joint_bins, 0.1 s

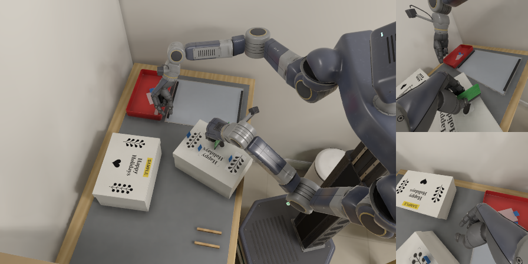R joints 68 78 -86 61 101 -69 27, 542 -402 168, -16 65 -74, 82 -32 -46, 8, tips 15 31 125, 15 63 126, 7 43 74, -10 40 66, -22 40 59. L joints -64 39 17 83 5 -83 1, 355 -255 173, -20 -18 -96, -62 78 -2, 1, tips 15 -39 124, 20 -54 125, 4 -54 125, -12 -52 120, -27 -53 109. Torso joints 675. Base. Camera 587 380 1209, -12 -53 -84, -98 21 1

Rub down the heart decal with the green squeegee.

128 128 128 128 128 128 128 22 128 128 128 128 128 128 128 128 128 128 128 128 128 128 128 127 125 128 133 128 126 129 0 128 128 128 128 128 128 128 128 128 128 128 128 128 128 128 128 128 128 128
